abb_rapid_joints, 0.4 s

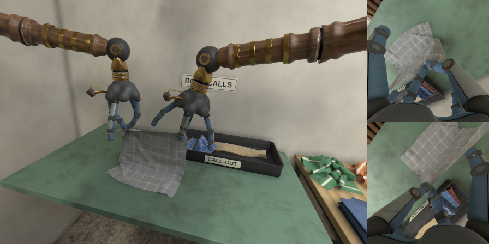R joints 42 79 -108 116 76 -64 76, 562 -45 191, -1 26 -97, 100 0 0, 0, tips 0 -7 182, 116 0 177, 0 12 184, -116 0 177. L joints 54 77 -107 119 72 -79 -16, 561 189 193, 0 -5 -100, -9 99 -5, 0, tips 0 9 177, 116 0 177, 1 -11 176, -115 0 177. Torso joints 479. Base. Camera -42 -196 485, 90 22 -36, 26 -96 6
T_ROB_R: MoveAbsJ [41.7,79.1,-108.2,115.7,75.6,-64.3,76.1], vmax, fine, tool0;
T_ROB_R: g_MoveTo 0.0;
T_ROB_R: Set_thumb [0.0,-7.2,182.3];
T_ROB_R: Set_index [115.8,0.2,176.8];
T_ROB_R: Set_middle [0.1,11.8,184.1];
T_ROB_R: Set_ring [-115.6,0.0,177.0];
T_ROB_L: MoveAbsJ [53.7,77.4,-106.5,118.8,71.9,-79.2,-16.5], vmax, fine, tool0;
T_ROB_L: g_MoveTo 0.2;
T_ROB_L: Set_thumb [0.0,9.0,177.4];
T_ROB_L: Set_index [116.0,0.1,176.9];
T_ROB_L: Set_middle [0.6,-10.8,176.4];
T_ROB_L: Set_ring [-114.9,-0.1,176.8];
Set_torso [479.4];
Set_base [0.0,0.0,0.0];

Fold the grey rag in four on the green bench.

T_ROB_R: MoveAbsJ [39.3,78.2,-108.5,109.0,76.8,-63.3,72.0], vmax, fine, tool0;
T_ROB_R: Set_thumb [0.0,9.4,173.5];
T_ROB_R: Set_index [116.1,0.2,176.7];
T_ROB_R: Set_middle [0.2,-12.8,170.9];
T_ROB_R: Set_ring [-115.9,0.0,177.2];
T_ROB_L: MoveAbsJ [51.4,75.9,-106.6,112.3,71.4,-77.7,-20.1], vmax, fine, tool0;
T_ROB_L: g_MoveTo 0.0;
T_ROB_L: Set_thumb [0.0,0.7,172.8];
T_ROB_L: Set_index [116.1,0.1,177.0];
T_ROB_L: Set_middle [0.2,-0.7,170.8];
T_ROB_L: Set_ring [-114.9,-0.1,176.7];
